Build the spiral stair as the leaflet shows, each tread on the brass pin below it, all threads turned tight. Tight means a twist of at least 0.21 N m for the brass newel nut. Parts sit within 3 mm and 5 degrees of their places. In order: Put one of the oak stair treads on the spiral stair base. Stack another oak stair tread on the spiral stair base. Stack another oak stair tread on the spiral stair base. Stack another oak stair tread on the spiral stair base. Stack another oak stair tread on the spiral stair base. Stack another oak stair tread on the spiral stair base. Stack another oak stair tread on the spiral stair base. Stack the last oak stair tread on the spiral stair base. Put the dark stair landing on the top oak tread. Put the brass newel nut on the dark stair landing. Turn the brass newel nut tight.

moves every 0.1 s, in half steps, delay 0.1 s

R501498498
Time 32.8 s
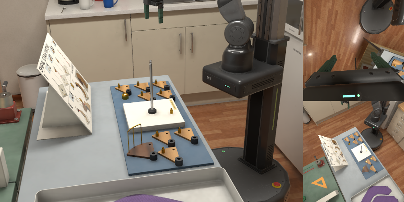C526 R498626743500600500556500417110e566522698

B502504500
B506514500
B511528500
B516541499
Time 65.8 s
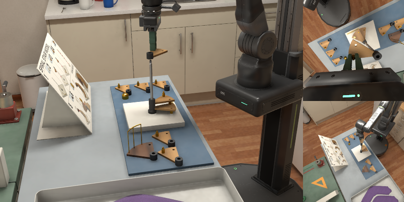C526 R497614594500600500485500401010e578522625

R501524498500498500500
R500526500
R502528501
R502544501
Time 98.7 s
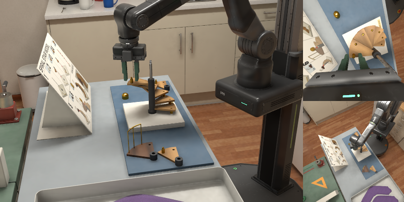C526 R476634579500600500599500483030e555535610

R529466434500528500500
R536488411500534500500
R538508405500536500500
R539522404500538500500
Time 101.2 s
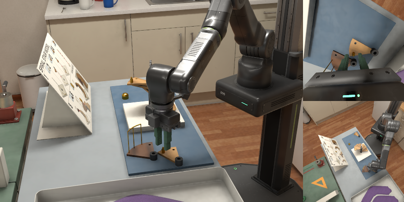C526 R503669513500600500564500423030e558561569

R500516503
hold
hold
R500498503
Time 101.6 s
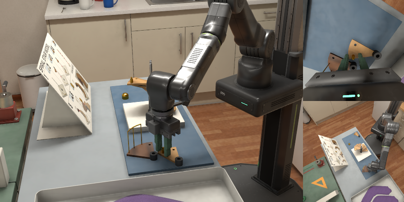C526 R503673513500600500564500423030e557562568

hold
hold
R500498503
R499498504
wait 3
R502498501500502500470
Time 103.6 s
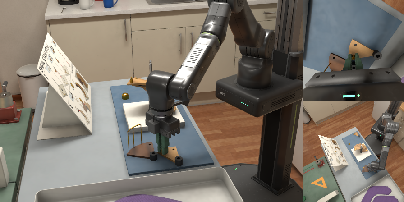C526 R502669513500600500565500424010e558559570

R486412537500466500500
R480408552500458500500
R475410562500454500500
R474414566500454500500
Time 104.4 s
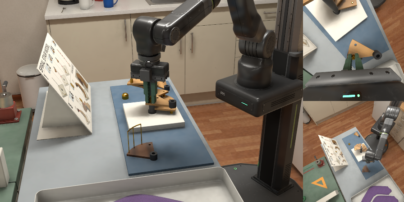C526 R492633536500600500597500474010e561540592

R466430580501456498500
R465436584500456500500
R465442587500454500500
R465450584502456501500
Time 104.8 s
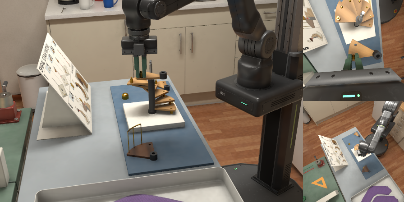C526 R485618553500600499600500507010e560535603

R467464578502460501500
R475486562500470500500
R485506542500480500500
R492510519
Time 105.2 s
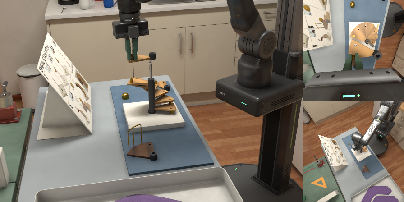C526 R478613568500600499594500533010e559533608

hold
hold
R504498501500498500500
hold
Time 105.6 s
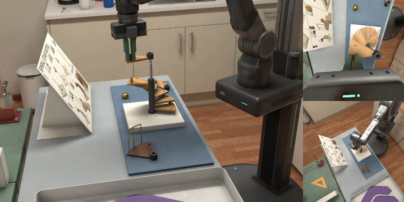C526 R477614570500600500593500536010e559533609

R502498501500500500500
R502500501
R502512501
R503522500
R503524500
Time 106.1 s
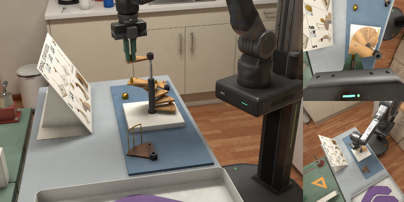C526 R477616570500600500593500536010e558534608

R503522500
R502536501
R502552501
R500556500
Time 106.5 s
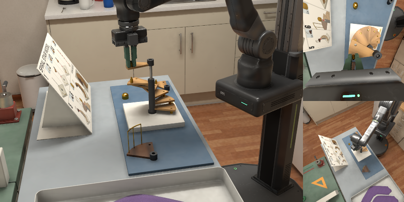C526 R477623569500600500593500536010e556535607

R502548501
R502536501
R500524503
R502510501
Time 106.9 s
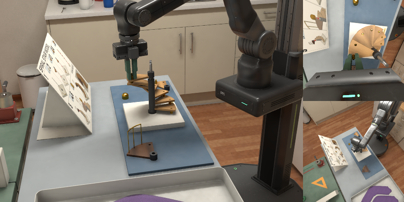C526 R477633569500600500593500536010e554537605

hold
hold
R502500501499498502520
hold
hold
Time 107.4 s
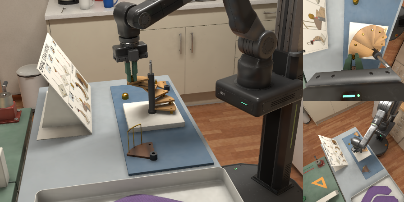C526 R477634569500600499593500536010e554537605

hold
hold
hold
hold
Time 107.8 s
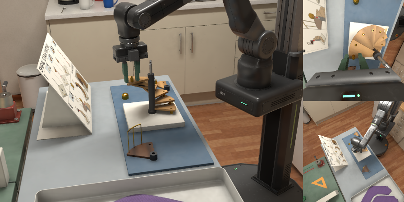C526 R477634569500600499593500536030e554537605

hold
hold
hold
R503498500
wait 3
R502472501
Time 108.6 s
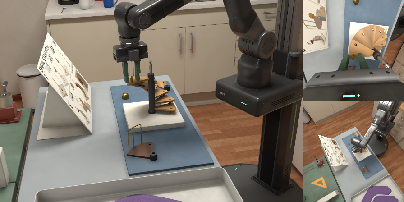C526 R478634569500600499593500536030e554537605

R502448507500504500500
R512450540500518500500
R521470574500530500500
R526490596500538500500
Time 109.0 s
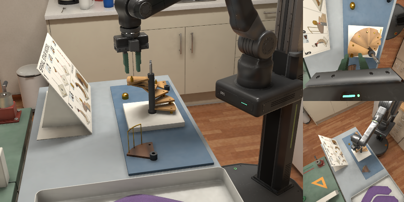C526 R479625577500600499597500525030e559532611

R529508603500540500500
R530524602500540500500
R530530602501540498500
R528536600501540498500
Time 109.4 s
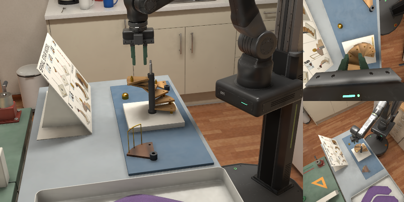C526 R485629599500600499600500495030e564527621

R528540598502540501500
R528544595502540501500
R529546593501538498500
R527552592501538498500
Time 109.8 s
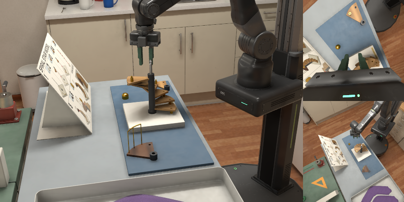C526 R491639620500600499594500466030e565526628

R526554591502540501500
R525558588502540501500
R523562584500540500500
R522562576500538500500
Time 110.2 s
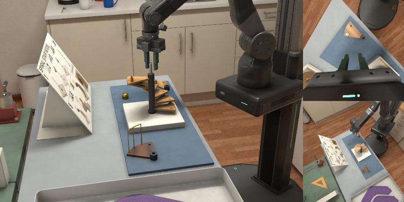C526 R495652639500600499580500440030e560527634

R520560566502534501500
R515552549503526500500
R513540533501520498500
R508522516
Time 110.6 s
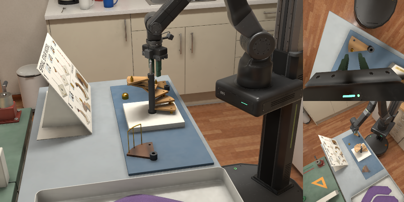C526 R498663650500600500566499425030e553531638

hold
R501498498502500501500
hold
hold
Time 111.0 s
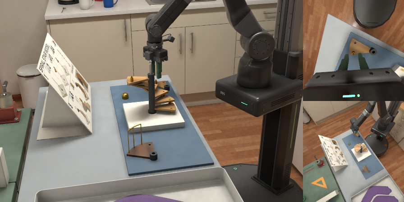C526 R499664650500600500565500424030e552531638

R501518498
R501536498
R500540500
R500530500
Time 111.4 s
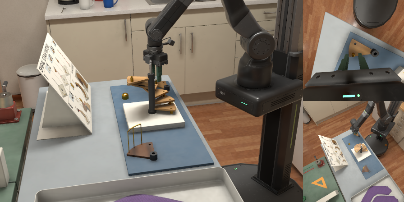C526 R498670650500600500565500424030e547534637

R503516500
R503504500499502502500
hold
R501498498500500500500
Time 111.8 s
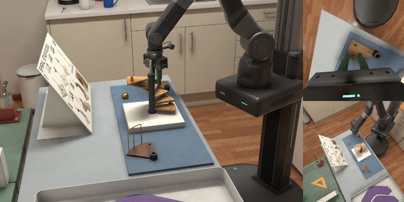C526 R498673650500600500564500423030e545535638

hold
R503498500500500500470
hold
hold
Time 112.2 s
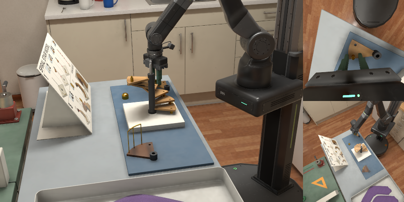C526 R498672650500600500564500423030e545535637

hold
R501500498
hold
hold
hold
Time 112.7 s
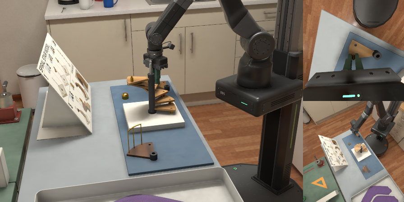C526 R498673650500600500564500423010e545535637

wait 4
R501476498
R501450496500496500500
R499430479500482500500
R496422459500466500500
R493420441500456500500
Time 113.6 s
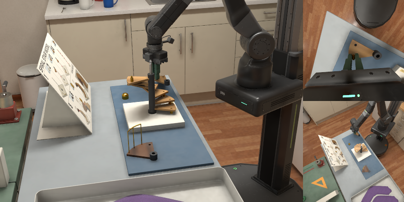C526 R498662647500600500571500430010e556529636

R490424434500454500500
R488426430500454500500
R486428426500454500500
R487432422500454500500
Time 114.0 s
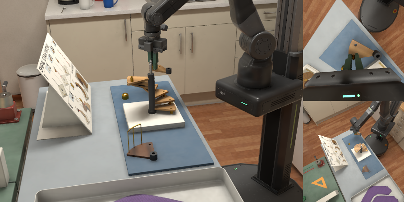C526 R495645633500600500591500458010e566525632

R488434420498454499500
R488436420498454499500
R487438419500454500500
R485442418500454500500
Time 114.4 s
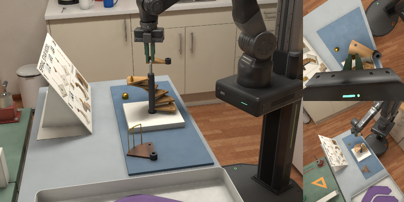C526 R493631616500600500600500491010e571524628

R485444415498454499500
R486446413497454500500
R485448412499454502500
R486452411500454500500
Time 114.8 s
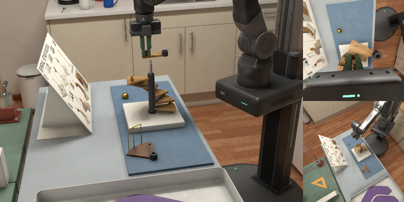C526 R489619597500600500597500525010e570525622

R484458409500454500500
R484464407498454499500
R484470407498454499500
R486484411499458502500
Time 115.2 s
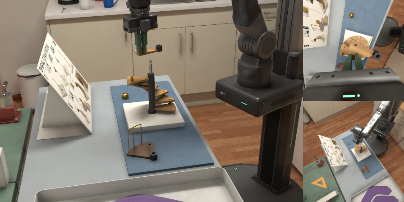C526 R486611577500600500582499557010e566528613

R488500420499462502500
R492518445500470500500
R496530472498480499500
R499522492497490500500
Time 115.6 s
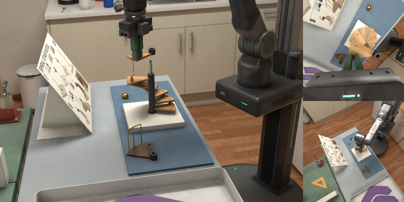C526 R483612562500600501565499576010e562533606

hold
hold
hold
R502498501
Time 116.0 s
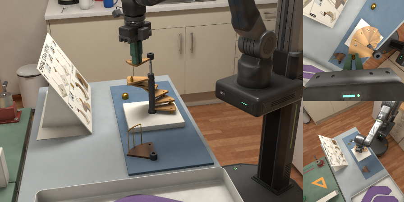C526 R483614562500600500563500578010e561533606

hold
hold
R502496504
hold
R502498501
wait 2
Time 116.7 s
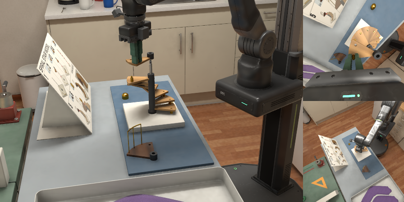C526 R483614562500600500563500578010e562533606

R502510501
R500522503
R500528503
R502528501
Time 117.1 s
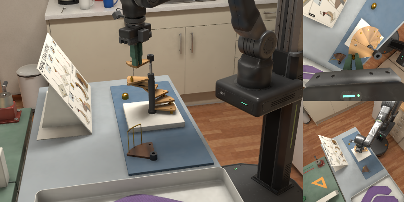C526 R483617562500600500563500578010e561533606

R502538501
R502548501
R502544501
R502526501
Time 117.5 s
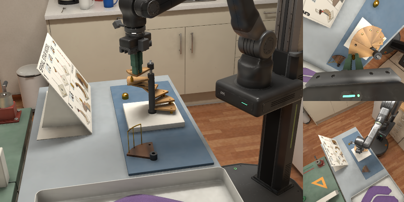C526 R483626562500600500563500578010e559535604

R502512501
hold
hold
hold
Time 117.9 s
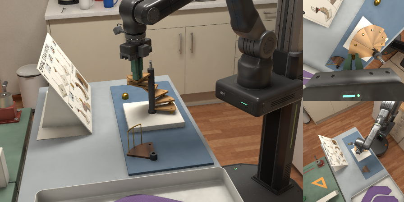C526 R483629562500600500563500578010e558536603

R502500501500500500534
hold
hold
hold
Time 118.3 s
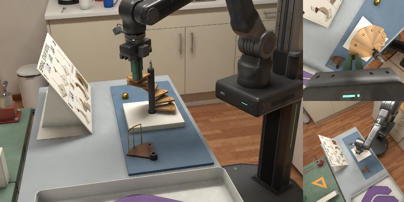C526 R483629562501600500563499578029e558536603

hold
hold
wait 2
R502474501
R505454496499504502500
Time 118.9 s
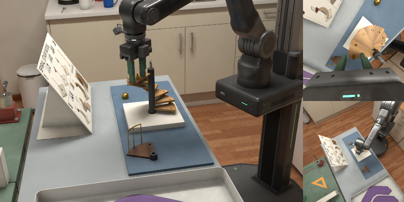C526 R483629562501600500563499578044e559535604

R524462478499522502500
R544486456500540500500
R553514438501550498500
R551534428500554500500
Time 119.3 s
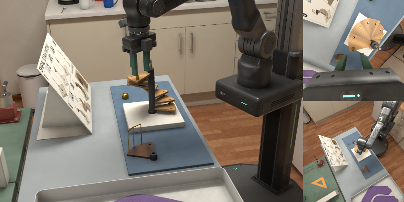C526 R489623555500600500577500563044e563534602

R542548423500556500500
R534550423500556500500
R526554421500556500500
R517556422500556500500
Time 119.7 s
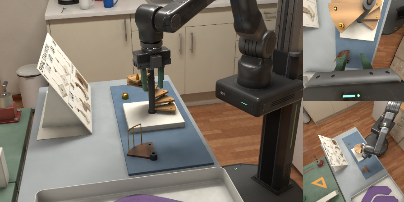C526 R497633539500600500596500527044e563539591

R507558422499556502500
R502558423497556500500
R495562425498556499500
R490564429500556500500
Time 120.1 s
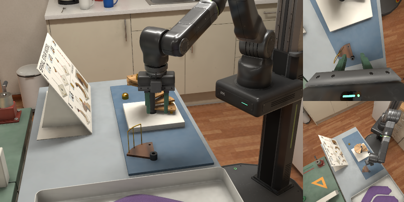C526 R499646521500600500599500485044e559551578

R485564441499552502500
R487560452499546502500
R488550470497538500500
R492540484497528500500
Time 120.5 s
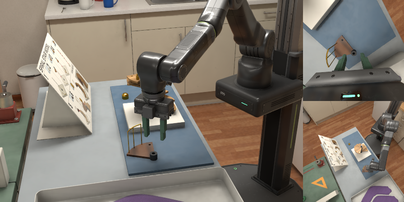C526 R496660509500600501587500451044e555564568

R495520496
R500506500500504500500
R500498503
hold
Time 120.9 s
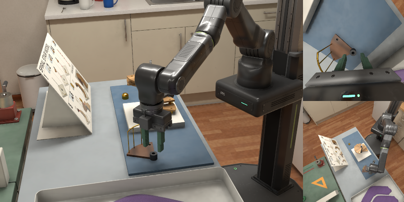C526 R495664507500600500582500442044e554566567

hold
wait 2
R499496504
hold
hold
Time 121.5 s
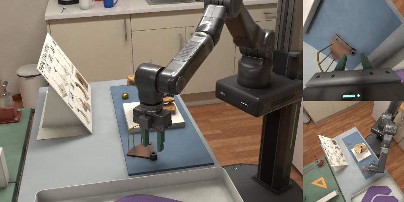C526 R495664508500600500582500443044e554566567

hold
R500518503
R499536504
R501540506
R502532504
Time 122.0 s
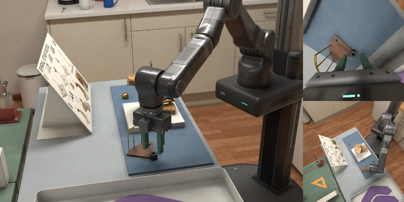C526 R495669508500600500582500443044e553568566

R502516501
hold
R500498503
hold
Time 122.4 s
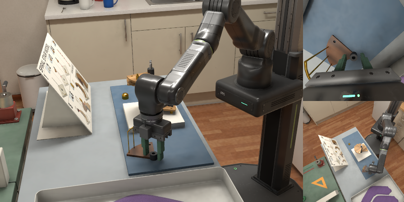C526 R495672508500600500582500443044e553569565

R500498503499500502460
R500498503499500502460
R500498503500500500460
R500498503500500500471
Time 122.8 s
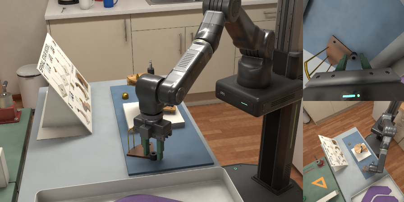C526 R495673508500600500582500443022e553569565

hold
hold
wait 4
R502470501500498500500
R501442506500492500500
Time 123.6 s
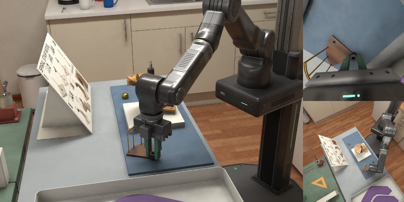C526 R495671508500600500582500443022e553568566

R500424520498470499500
R501424538500448500500
R500424548500438500500
R503428555500436500500
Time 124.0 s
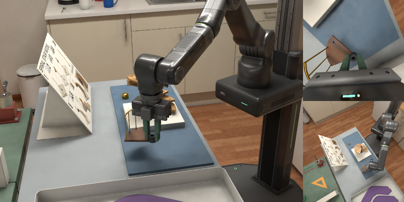C526 R495655514500600499596500472022e556557573

R502432560500436500500
R499432563502436501500
R501434564503434500500
R501436567501434498500
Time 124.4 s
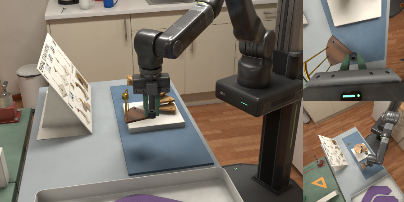C526 R495641527500600500598500520022e559546584

R501438567500436500500
R502440570500436500500
R500444571502436501500
R499446573502436501500
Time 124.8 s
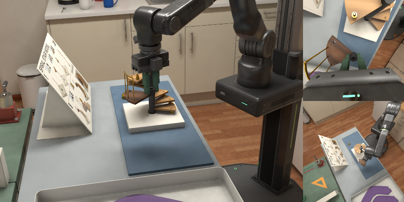C526 R495628541500600500577500563022e563537595

R501448574500436500500
R502450575500436500500
R502454580500436500500
R500458581502436501500
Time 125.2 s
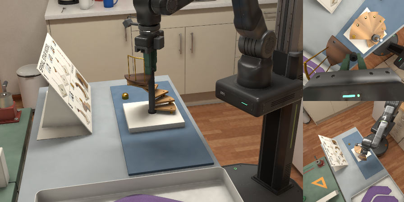C526 R494618558500600499540501592022e568530607

R502466582502436501500
R503474578500438500500
R502490562500450500500
R501506544500466500500
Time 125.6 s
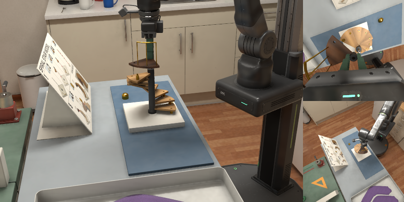C526 R494612573500600499497501600022e572526616

R501510521503482500500
R501502508
hold
hold
